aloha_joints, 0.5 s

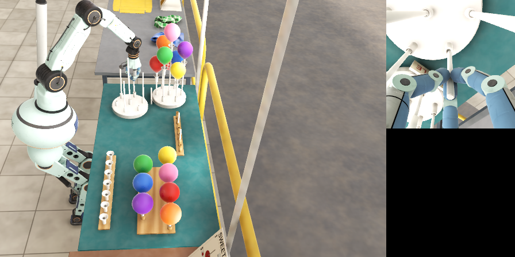R joints -26 24 106 -4 42 -63, 412 214 171, 0 2 -100, -3 100 2, 2, tips 0 -10 146, 8 4 146, -8 4 146. Torso joints 252. Base. Camera 143 -1703 1435, 26 72 -65, 96 -27 8
[-0.454, 0.419, 1.846, -0.071, 0.732, -1.099, 0.02, 0.000, -0.010, 0.146, 0.008, 0.004, 0.146, -0.008, 0.004, 0.146, 0.252, 0.000, 0.000, 0.000]

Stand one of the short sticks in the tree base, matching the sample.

[-0.452, 0.429, 1.846, -0.072, 0.718, -1.099, 0.00, 0.000, 0.000, 0.141, -0.005, -0.004, 0.138, 0.004, -0.002, 0.138, 0.252, 0.000, 0.000, 0.000]
